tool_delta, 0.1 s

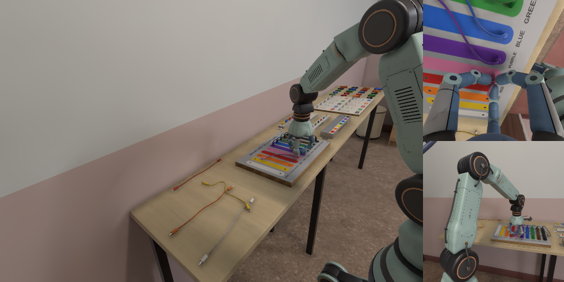R 318 453 779, 1 100 0, 47 0 -89, 10, tips 0 -13 133, 11 6 133, -11 7 133. Base. Camera 495, -4 42 91, 100 9 0

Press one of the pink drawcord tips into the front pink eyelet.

R500500500500500500490t500505500i495497500m505497500 B500500500
